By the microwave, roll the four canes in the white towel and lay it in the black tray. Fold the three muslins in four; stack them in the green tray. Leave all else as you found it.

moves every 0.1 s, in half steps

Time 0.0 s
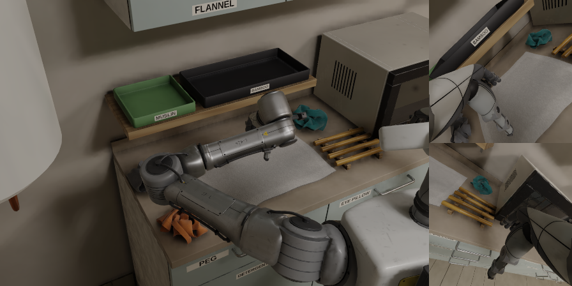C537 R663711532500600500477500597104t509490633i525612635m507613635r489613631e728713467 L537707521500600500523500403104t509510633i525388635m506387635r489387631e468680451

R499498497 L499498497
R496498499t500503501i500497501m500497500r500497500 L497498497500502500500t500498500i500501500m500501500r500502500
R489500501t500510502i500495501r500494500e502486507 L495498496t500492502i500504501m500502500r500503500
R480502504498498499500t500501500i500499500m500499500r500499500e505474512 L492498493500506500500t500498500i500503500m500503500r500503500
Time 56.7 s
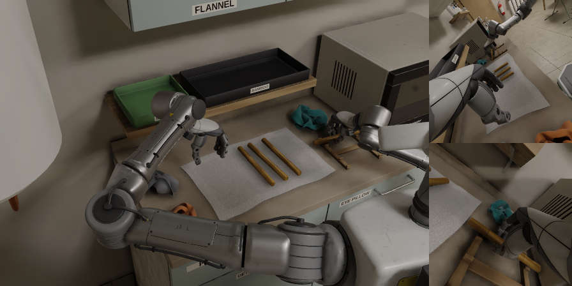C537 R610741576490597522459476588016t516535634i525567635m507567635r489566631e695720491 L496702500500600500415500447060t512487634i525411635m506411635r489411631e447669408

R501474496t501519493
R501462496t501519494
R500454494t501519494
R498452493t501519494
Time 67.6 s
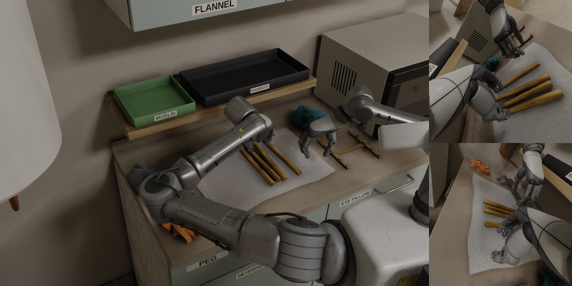C537 R587732540499600500400499505046t514520634i525582635m506582635r488582631e689696504 L537722542489597522424506435049t513482634i525417636m506416635r489416631e468692448

R532510498499516497500 L551516556507494504500
R526510498499512497500m500501500r500501500 L551516558508494502500
R517510499500508500500 L550516560508492502500
R511508499500506500500 L548518560507492504500m500501500
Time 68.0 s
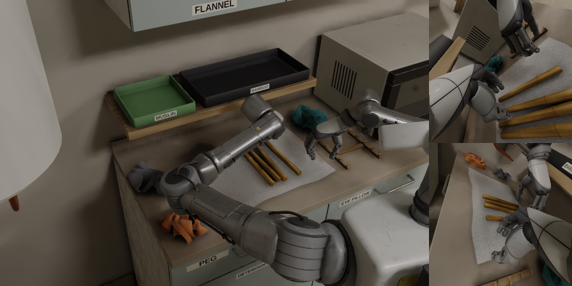C537 R591734541500600500401500513047t514520634i525582635m506583635r488583631e694697501 L547726555485596525427507432049t513482634i525417636m506416635r489416631e479696458

R507506498 L548516560507494504500
R503506497 L547516557508494502500
R499508497 L544514554508494502500
R499508497 L539516550507494504500
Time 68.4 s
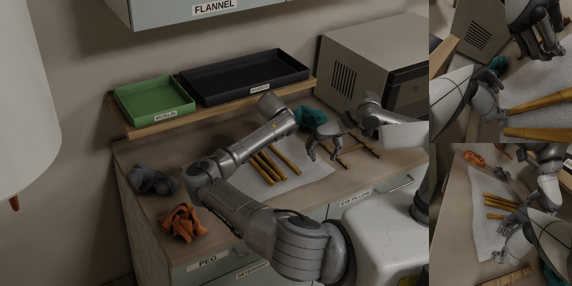C537 R592735541500600499401500514047t514520634i525582635m506583635r488583631e695698501 L556729566482595527430508429049t513482634i525417636m506417635r489416631e492698468

R499506497 L533516546
R499506497 L531516541506496502500t500499500i500501500r500501500
R499508497 L526518536
R499508497 L521518528504498501500
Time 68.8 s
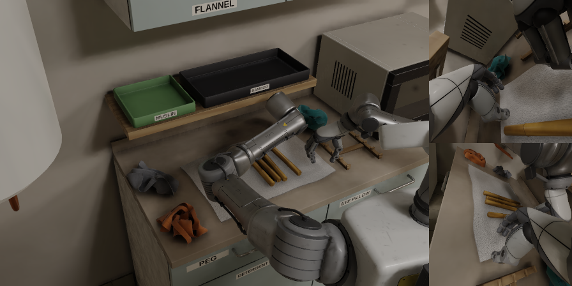C537 R592737541500600499401500514047t514520634i525582635m506583635r488583631e694699500 L562733576480593529432508427048t513481634i525417636m506417635r489417631e503699473

R499508497 L515518524
R501510496 L511520518504500501500
R501514496 L510522516504500501500
R501514498 L508522513
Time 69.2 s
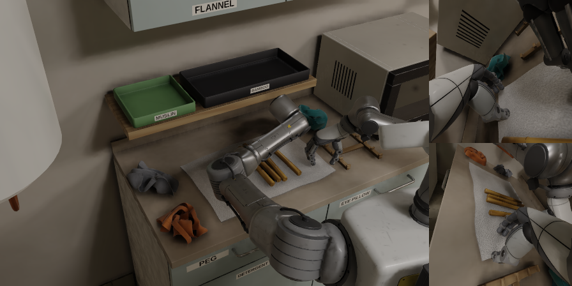C537 R592740540500600499401500514047t514520634i525582635m506583635r488583631e695700500 L565738581479593531432509427047t513481634i525417636m506417635r489417631e509701475

R501514498 L509520511
R501512498 L507518511
R499508497 L506514506502500501500
R499504497 L503508503
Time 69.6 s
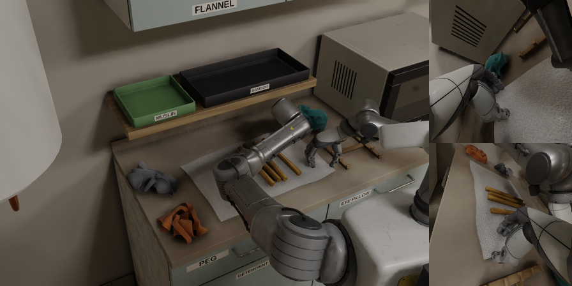C537 R592743541500600499401500514047t514519634i525582635m506583635r488583631e695702499 L567742583479592531432509427047t513481634i525417636m506417635r489417631e513702476

R499502497
Ri500501501
Rm500500501
Rt500499501
Ri499501500
hold
Rt500499500i500502500m500501500 L497500497
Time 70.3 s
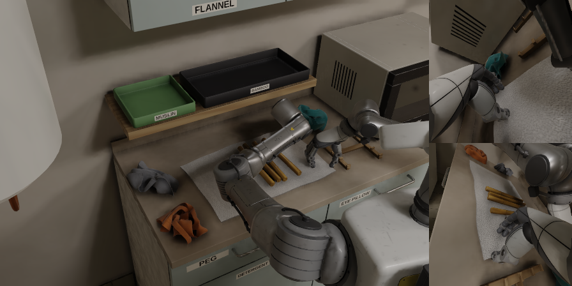C537 R592743541500600499401500514047t513519635i524582635m506582635r488583631e695702499 L567742584478592532432509427047t513481634i525417636m506417635r489417631e513703476

L495500496
hold
Lt500501500
L497498497
Rm501501501
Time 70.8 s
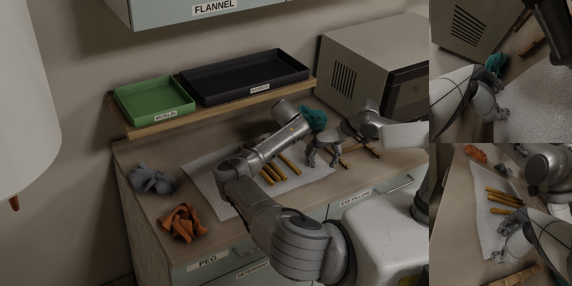C537 R592743541500600499401500514047t513519634i525582635m506582635r488583631e695702499 L567742583478592532432509427047t513480634i525417636m506417635r489417631e513703476

hold
R501502498502500501500 L499500497t500502500
R501502498501500503500 L499502497
R501504498501500504500m500502500 L499504497
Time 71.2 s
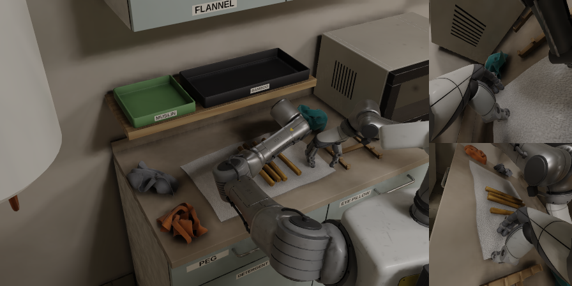C537 R592743541498600500401498514048t513519634i525583636m507582636r488583631e695702499 L567743583478592532432509427047t513481634i525417636m506417635r489417631e513703476

L499504497
hold
Ri500499500m499500500 Lt500501500i500501500m500501500
Rt500502500r500497500 Lt500498500r500504500
Rt501512498i499494499m500497499r500495500 Lt501488498i500507499m500503499r500506500
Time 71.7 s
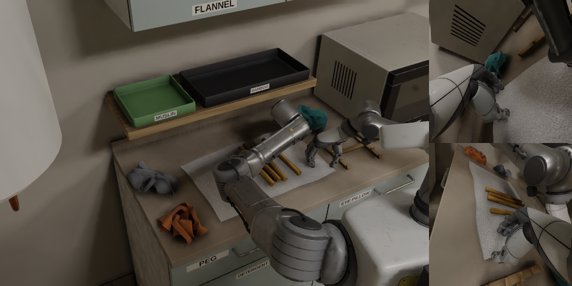C537 R592743541497600500401497514047t513519634i525582636m506583635r488581631e696703498 L567743583478592532432509427046t514480634i525418636m506418635r489419631e513703476

Rt502521496i499489498m500494499 L497504497t502479496i499513498m500506499
Rt502526494i499486497m500492498r500497500 Lt502474494i499515497m500508498r500504500
R496502499t502526492i499484497m500490498r500496500 Lt502473492i499516496m500509498r500504500
Rt500514496i500490498r500495500 L497502495t501483495i500512497m500507498r500505500
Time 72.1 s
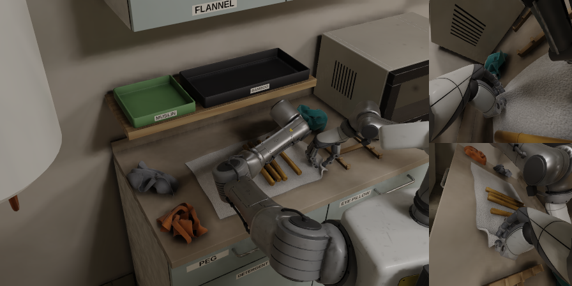C537 R592743541497600500401497514007t519547628i524567633m506574633r488576631e695703498 L566743583478592532432509427008t518455628i524434632m506427633r489425631e512703475

R496500499t499505499m500493499r500494500 L497502495t499493499i500506499m500506500r500506500
R495498496t498496502i500499500m500497500r500494500 L496500494t498502502i500502501m500503501r500506500
R492498498t498494503i500499501m500498501r500495500 L496500492t498504502r500505500
R492500498t497493503i500500501r500496500 L494502492t498505503i500501501r500504500e497496503
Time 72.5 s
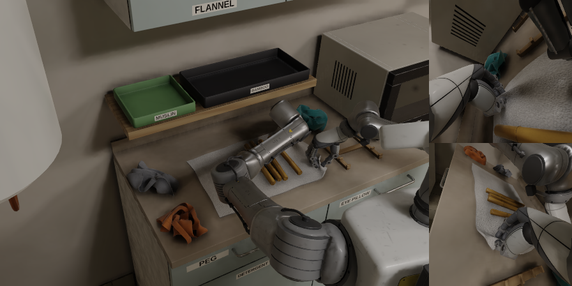C537 R591743541497600500401497514007t518545630i524566633m506570633r488570631e695703499 L566743582478592532432509427006t518455630i524435633m506431634r489431631e511704475

R492500499t498500501i500498500m500498501r500497500 L494502492t498504502m500501500r500504500
R492500499t499503500i500498500m500498501r500497500 L492502491t498504502m500501501
R490500499t500510497i500494499m500496500 L492502493t499496499i500505499m500503500
R490500499t500511496i500494498m500496499r500498500 L492502493t500492497i500507498m500504499r499502500
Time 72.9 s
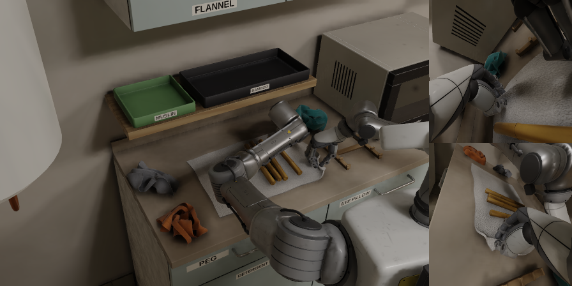C537 R590743541497600500401497514004t518545631i524563633m506566634r488566631e693703499 L565743581479592532432509427007t517457631i524436634m506433634r489435631e509703475

R492500499t501517493i499490497m500494499r500497500 L492502491t501481492i499512496m500507498
R492500498t501518493i499490497 L492502491t501479491i499513496m500508498r500502500
R492498498t502526487i498484494m499492497 L494502492t502474487i498516494m500509497
R492500498t503528486i498483493m499491497r500498500 L494502494t503473486i498518493m500509497r500502500
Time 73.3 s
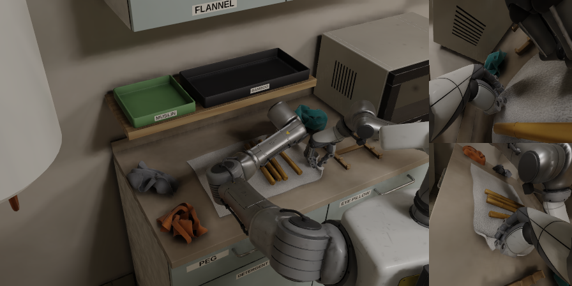C537 R588743541497600500401497514002t518546631i525562634m506564634r488563631e692704500 L564743580479592532432509427001t518454631i524437634m506436634r489437631e508704474

R492500498t503529485i497482493r500497500 L494504494t503472485i497519492m500510496r500503500
R492500498t503529484i497481492m500490496 Lt503472485
Rt503529484m500490496r500497500 L497504495t503472485i497520492m499510496r500502500
Rt503528485i498481492 Lt503472485r500502500
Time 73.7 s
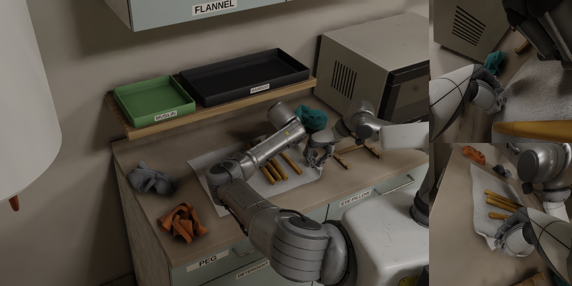C537 R588743541497600500401497514001t518546632i524562634m506563634r488561632e691704500 L564743580479592532432509428001t518454631i524437634m507437634r489440631e507704473

Rt503526487i498482493m500491497r500498500 Lt503473486
Rt503529484i497480492m500490496 L497504495t503471485i497521491m500510496
Rt504531483i497480491r500498500 Lt503471484
Rt504532483i497479491m499489496 Lt503471484m500511496r500501500
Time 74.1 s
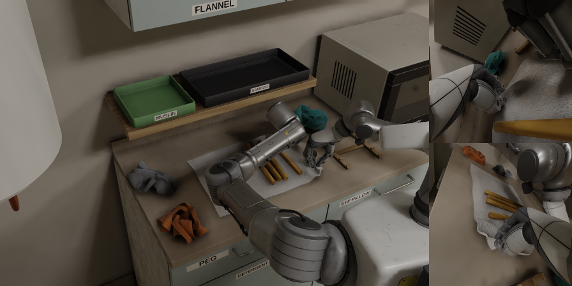C537 R587743541497600500401497514000t518546632i522562635m507562634r488559632e691704500 L563743580479592532432510427000t518454631i527438635m506436635r489441631e507704473

R498502499t504531483r500498500 Lt503470484
Rt504531483 Lt503470484
Rt504531483i503478490 Lt503470484i495521491m500512495r500501500
Rt504531483 Lt503470484
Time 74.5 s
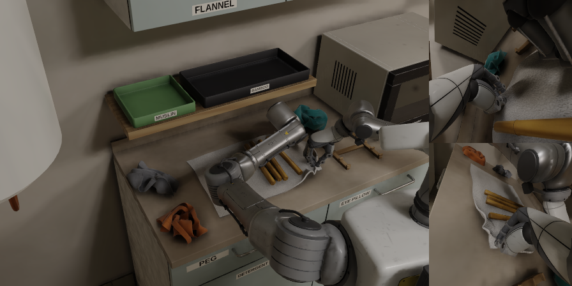C537 R587743541497600500401497514000t518547632i518562635m505561634r488558632e691704500 L563743580479592532432510427000t518454631i528439634m506436635r489442631e507704473

Rt504531483 Lt503469483m499513494r500501500
Rt504531483 L499508497497500501500t504468483i491517492m499515493r500501500
Rt504531483m501490495 Lt504468483r500501500
Rt504531483 Lt504469483r500501500
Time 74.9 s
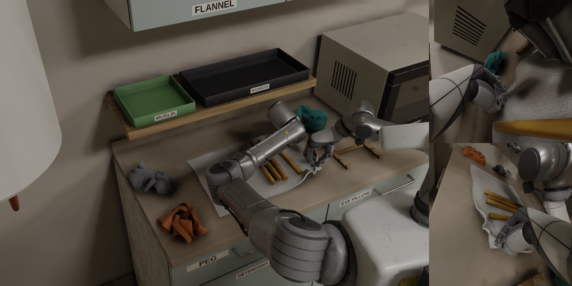C537 R587743541497600500401497514000t518547632i518563635m506561635r488558632e691704500 L563742579478592532432509427000t518453632i530441634m507437635r489443631e507703474

Rt504531483i503477490 Lt504469483i491519492r500501500
Rt504531483 Lt504469483
R498500499t504531483r500499500 L498506499t504469483i493521491
R499498497t504532482m499489495r500498500 L499500497t504469483i498525489m499511495
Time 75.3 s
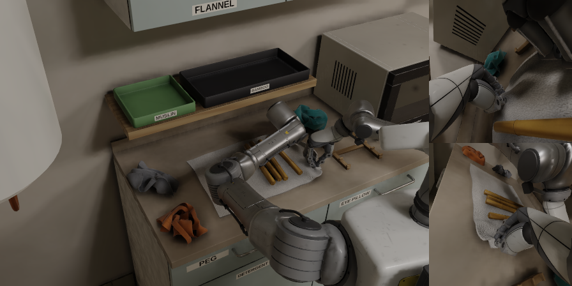C537 R587743541497600500401497514000t518547632i525559634m507561635r488558632e691704500 L563743580478592532432509427000t518453632i523437636m507440635r489444631e507703474

R497494495500500500500t504532482 L497496495503500499500t504469483
R497486495t504532482 L497490495t504469483r500501500
R496480494t503530483i496483492m500487494r500498499 L496482494503500497500t504469483
R494478494t503529483 L496474494503500497500t504469483
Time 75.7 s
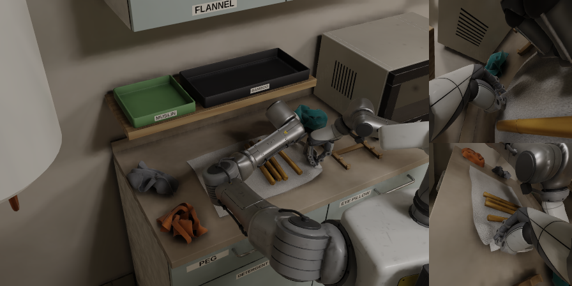C537 R587741541497600500401497514000t519551631i525557634m506562635r488556632e691703501 L563741579479592533432511427000t518453632i526438636m506439635r489445632e506703473

R494478492t503529483 L496474492506500496500t504468483m500512495
R494478494t503529483i497481491 L496474494t504468483
R496482494t503529483 L496480494503500497500t504468482
R495486496t503529483 L497484497t504468482i495525488m499513494r500501500
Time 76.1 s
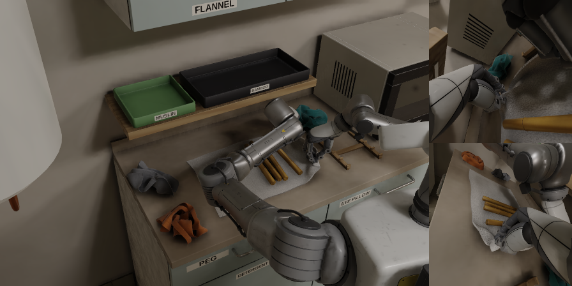C537 R586737540497600500401497514000t519550631i523559635m506562635r488555631e691701501 L562736579482592536432514428000t518452632i526437636m507439635r489445631e503703472

R497490497t503529483 L499490497501500498500t504468482
Rt503529483i498479490 Lt504468482i495526488
Rt503529483 Lt504468482
Rt503529483 Lt504468482
Rt503529483 Lt504468482
Rt503529483 Lt504468482
Rt503529483 Lt504468482
R497500497t503529483 L501498496t504468482
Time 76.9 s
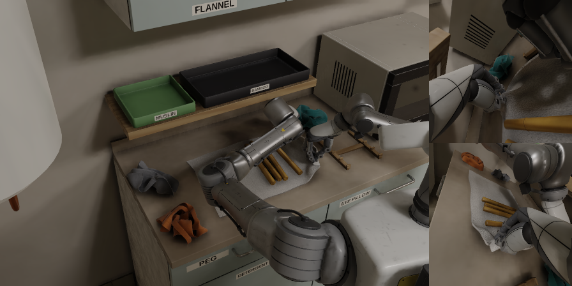C537 R585736540497600500401497514000t519550631i524558635m506561635r488555631e690700502 L562735579482592536432515428000t518452632i525437636m507439635r489446631e503703472

Rt503529483 Lt504468482
R497498497t503529483 Lt504468482
Rt503529483 Lt504468482
Rt503529483 Lt504468482
Rt503529483 Lt504468482
R497496495t503529483 L497496497503500499500t504468482
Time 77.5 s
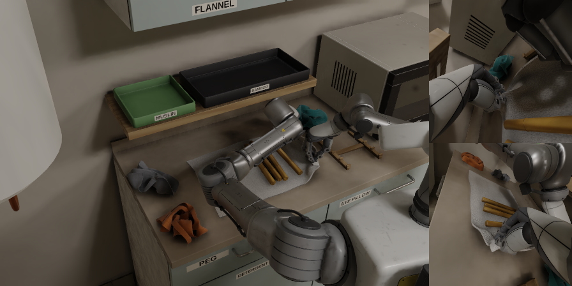C537 R585736540497600500401497514000t519550631i524558635m506561635r488555631e690700502 L562735579482592536432515428000t518452632i525437636m507439635r489446631e503703472

R494494494501498498500t503529483 L495494496503500497500t504468482
R488488490499496496500t503529483 L492492493504500495500t504468482
R483484486500494494500t503529483 L486490491506500494500t504468482
R478480483501494492500t503529483 L482490490507500492500t504468482
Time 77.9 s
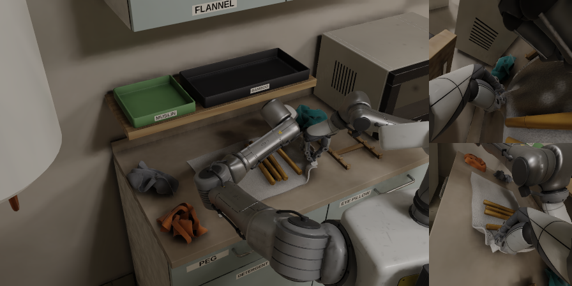C537 R582734538500600500401500511000t519550631i524558635m506561635r488555631e688699503 L560734578486591539433520428000t518452632i525437636m507439635r489446631e500704470

R474478481499492491500t503529483 L480488489507500490500t504468482
R473476481499492491500t503529483 L480488489508502488500t504468482
R473480481499492491500t503529483 L478490489510502488500t504468482
R473484481501492492500t503529483 L478490489510500488500t504468482
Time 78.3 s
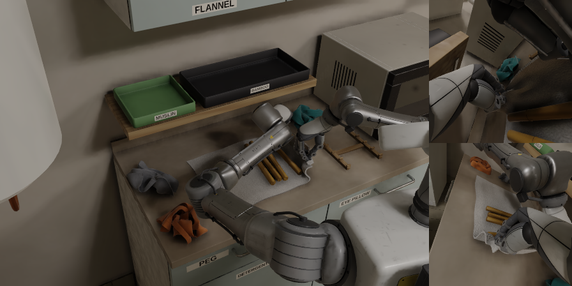C537 R577730534507600499400507505000t519550631i524558635m506561635r488555631e681695506 L556731576493589545435530431000t518452632i525437636m507439636r489446631e495707466

R473488481501492492500t503529483 L480492489507500490500t504468482
R474492481501492492500t503529483 L478496489507502490500t504468482
R474500483501492492500t503529483e463486511 L478500489507502490500t504468482
R472506483501492492500t503529483 L475504488508502488500t504468482
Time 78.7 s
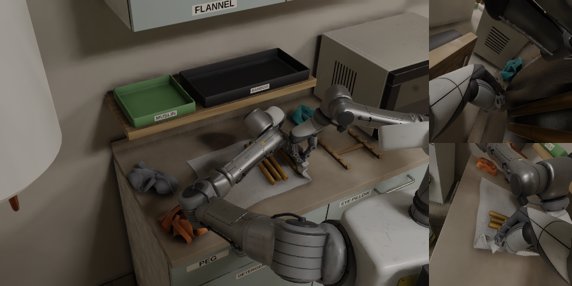C537 R572729531513599500401513499000t519550631i524558635m506561635r488556631e674692509 L552731574501587550437539433000t518452632i525437636m507439636r489446631e490711460

R468508481501492492500t503529483 L473506487508502488500t504468482
R467512479501492492500t503529483 L471508486508504488500t504468482
R467514479501492492500t503529483 L471508486508504488500t504468482
R470514482501492492500t503529483 L471510486506504487500t504468482
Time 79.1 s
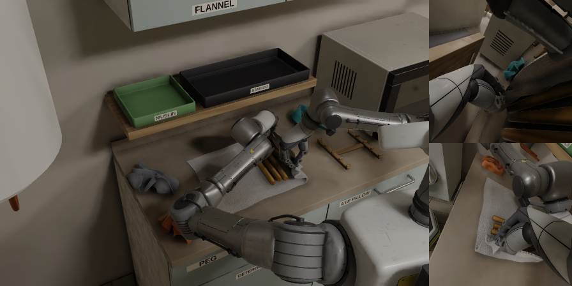C537 R565732527519598501402519493000t519550631i524558635m506561635r488556631e665691510 L546733572509583554439548437000t518452632i525437636m507439636r489446631e485715454

R472514483500492494500t503529483 L473510485506504487500t504468482
R476512484500494494500t503529483 L476506488506504489500t504468482
R480510485501496496500t503529483 L480508489505504491500t504468482
R485508489501496496500t503529483 L485504493504502493500t504468482
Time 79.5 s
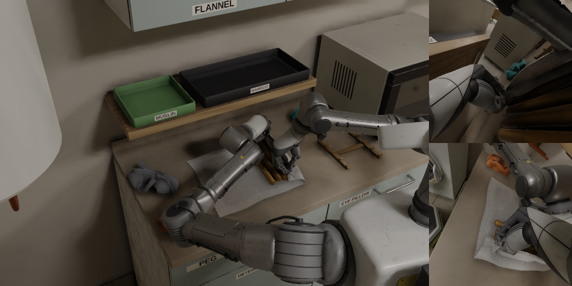C537 R561735525523597502403523490000t519550631i524558635m506561635r488556631e658691511 L542734570516580557441554441000t518452632i525437636m507439636r489446631e480717449

R492506493t503529483 L491504495504502495500t504468482
R496502494t503529483 L497502497t504468482
Rt503529483 Lt504468482
Rt503529483 Lt504468482
Rt503529483 Lt504468482
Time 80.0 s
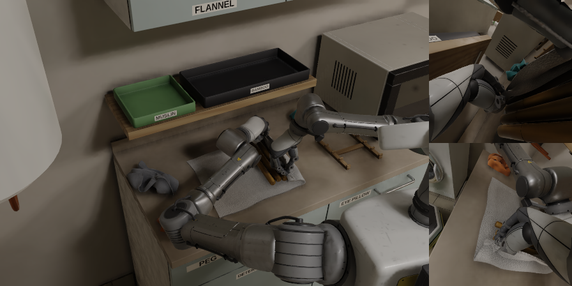C537 R559736524524597503404524489000t519550631i524558635m506561635r488556631e656691511 L541735570519579558441557442000t518452632i525437636m507439636r489446631e479717447

Rt503529483 Lt504468482
R501498496500498500500t503529483 L499498497t504468482
R499498496501498498500t503529483 L497498497t504468482
R496498494501498496500t503529483 L493500496t504468482
R492500493502498494500t503529483 L491500495497498501500t504468482
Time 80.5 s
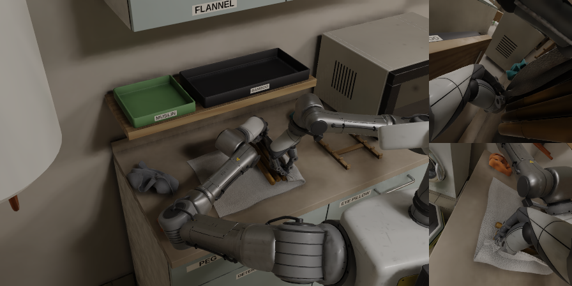C537 R559736524525597503404525487000t519550631i524558635m506561635r488556631e655691511 L540735569519579558441557442000t518452632i525437636m507439636r489446631e478716447

R488500490501496492500t503529483 L488500492t504468482
R485500489501496490500t503529483 L484500491t504468482
R483500486501494490500t503529483 L480500489499500502500t504468482
R483500486504494489500t503529483 L480500489499498504500t504468482
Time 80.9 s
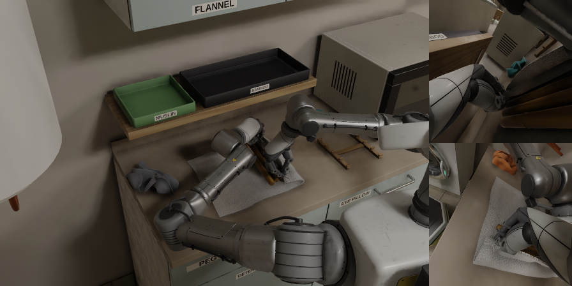C537 R555736522532595505407533484000t519550631i524558635m506561635r488556631e649689511 L536735567517580557441555441000t518452632i525437636m507439636r489446631e476715445

R481500486504494489500t503529483 L480500489497498503500t504468482
R481502486502494488500t503529483 L478502489t504468482
R481500486502494488500t503529483 L476502490497498501500t504468482
R482500484502494488500t503529483 L478502491t504468482
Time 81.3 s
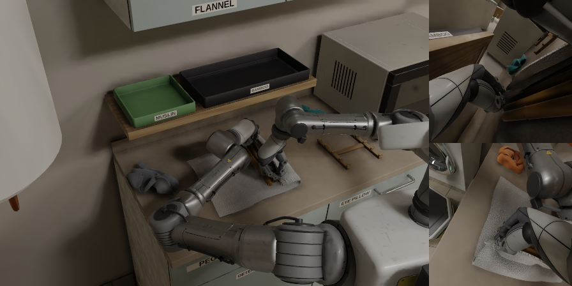C537 R551736519540591509411541481000t519550631i524558635m506561635r488556631e640686510 L531736565516581556441553439000t518452632i525437636m507439636r489446631e473713442

R484500484504494489500t503529483 L480502491497498501500t504468482
R485500487504494489500t503529483 L482502492497498503500t504468482
R487502487503496490500t503529483 L483502493t504468482
R489502488502496492500t503529483 L487502494t504468482
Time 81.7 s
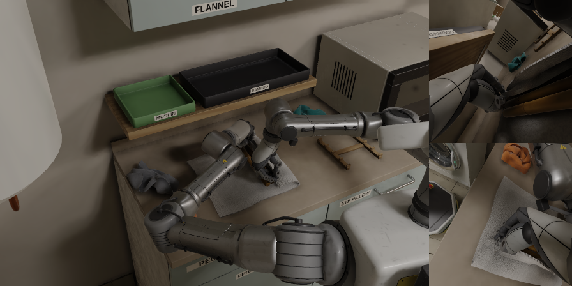C537 R548736517546588512415548479000t519550631i524558635m506561635r488556631e633684509 L527736564515582555441552438000t518452632i525437636m507439636r489446631e470711440

R494500492t503529483 L491504495t504468482
R496498494501498498500t503529483 L495504496497498501500t504468482
Rt503529483 Lt504468482
Rt503529483 Lt504468482
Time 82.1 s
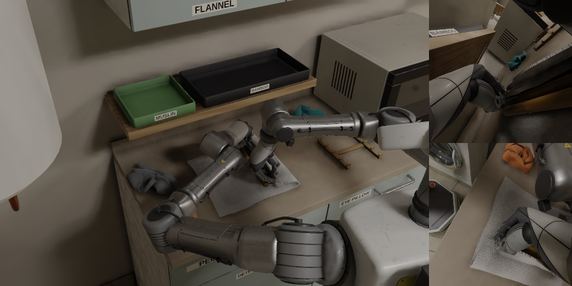C537 R547736517548587513416550478000t519550631i524558635m506561635r488556631e630683509 L525736563514582555441551437000t518452632i525437636m507439636r489446631e469711439

R503500497500500500500t503529483 Lt504468482
Rt503529483 Lt504468482
Rt503529483 Lt504468482
Rt503529483 Lt504468482
Rt503529483 Lt504468482
R501498496t503529483 L500502500t504468482
R498498493t503529483 L497504497t504468482
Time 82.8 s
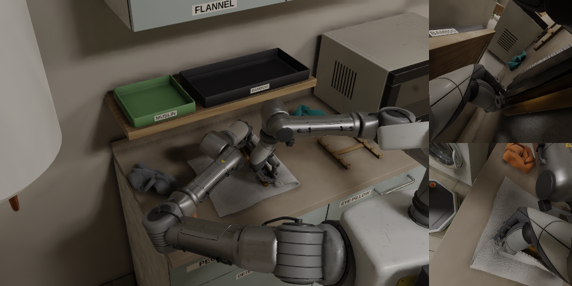C537 R547736517548587513416550478000t519550631i524558635m506561635r488556631e630683508 L525736563514583555441551437000t518452632i525437636m507439636r489446631e469711439

R494500492t503529483 L491504495t504468482
R489500488t503529483 L485504493t504468482
R485500487t503529483 L482504492t504468482
R484502484t503529483 L480506491t504468482
